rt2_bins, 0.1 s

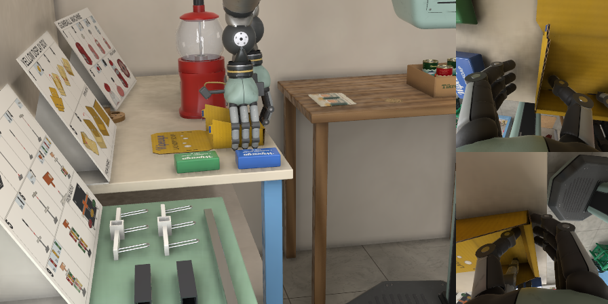R 465 -49 23, -5 6 -100, -99 -14 4, 20, tips 0 -28 145, 23 6 147, 0 9 146, -23 8 147. L 493 90 22, -1 8 -100, 17 -98 -8, 55, tips 0 37 145, 23 -36 146, 0 -36 147, -23 -36 146. Base. Camera 456 1525 460, 5 -95 -31, -100 -4 -3

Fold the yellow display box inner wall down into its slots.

0 128 128 128 129 124 128 242 128 133 127 128 126 127 128 126 127 128 126 127 128 128 128 128 128 128 137 128 128 128 128 128 128 128 128 128 128 128 128 128 128 128
